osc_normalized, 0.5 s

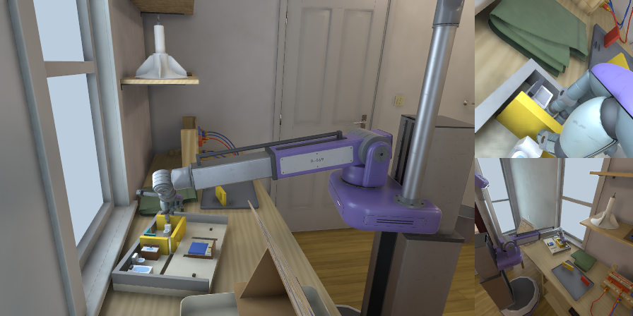R 779 47 887, 1 -2 -100, 8 -100 2, 10, tips 16 35 122, 23 61 123, 7 59 123, -8 30 71, -18 31 63. Base. Camera 424 1068 1471, 8 -95 -30, -100 -9 1

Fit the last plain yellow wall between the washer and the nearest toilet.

[0.000, 0.000, -0.010, 0.000, 0.000, 0.000, 0.76, 0.002, -0.040, 0.010, 0.001, 0.012, 0.001, 0.002, 0.034, 0.011, -0.005, 0.001, 0.010, 0.000, 0.000, 0.000, 0.000, 0.000, 0.000]
